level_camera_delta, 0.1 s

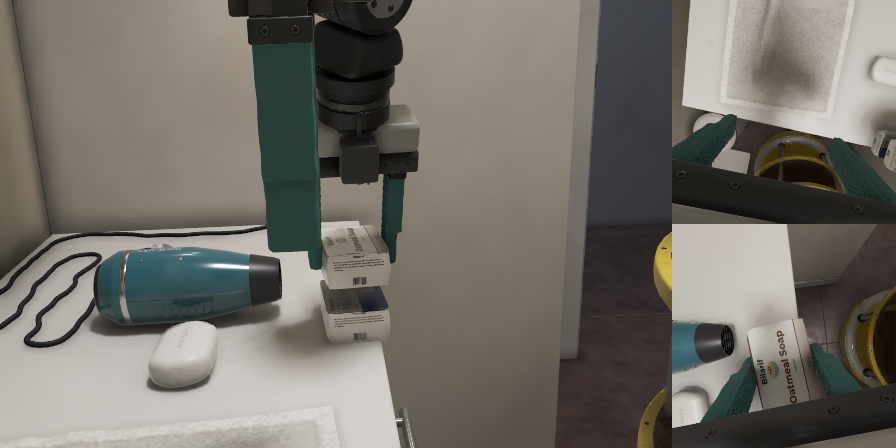R 6 234 669, -3 96 27, 99 0 13, 61. L -26 101 387, 0 100 0, -2 0 100, 110. Camera 314, -1 29 96, 100 4 0

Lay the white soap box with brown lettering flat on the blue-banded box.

R500510500500500500498 L500500500500500500500
